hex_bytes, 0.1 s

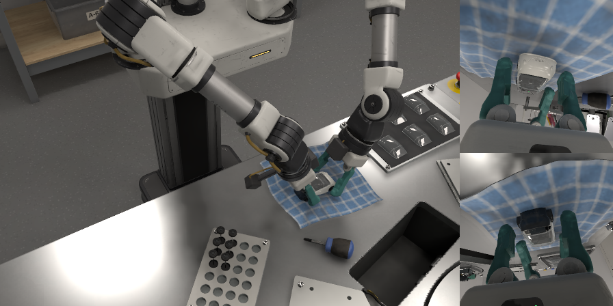R 151 762 593, 32 93 18, -48 -1 87, 59. L 205 766 619, -44 87 -22, 45 0 -89, 59. Camera 788, 0 74 67, 100 0 0

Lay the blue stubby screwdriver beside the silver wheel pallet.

7D17DB75782B7FE86B2DC7E88077638008008002EF
